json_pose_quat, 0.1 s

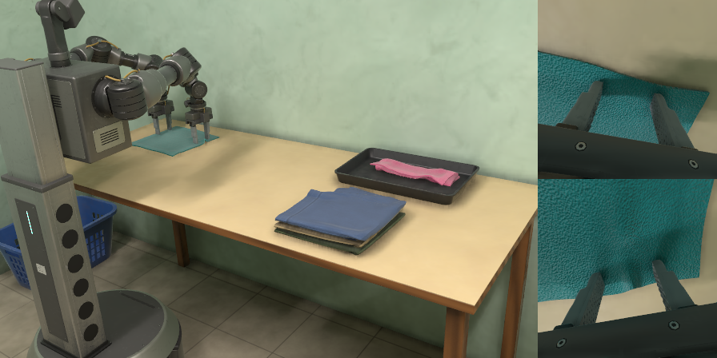R 629 -18 20, -1 0 -100, 100 -8 -1, 57. L 645 214 19, 0 0 -100, 100 -8 0, 57. Base. Camera -1057 -1583 797, 74 54 -39, 57 -82 -6
{"right": {"position": [0.629, -0.018, 0.020], "rotation": [0.002, -0.734, -0.680, 0.005], "gripper": 0.057}, "left": {"position": [0.645, 0.214, 0.019], "rotation": [0.000, -0.734, -0.679, 0.001], "gripper": 0.057}, "base": [0.000, 0.000, 0.000]}

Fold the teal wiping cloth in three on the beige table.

{"right": {"position": [0.629, -0.018, 0.017]}, "left": {"position": [0.645, 0.214, 0.017], "rotation": [-0.001, -0.734, -0.679, 0.002]}}
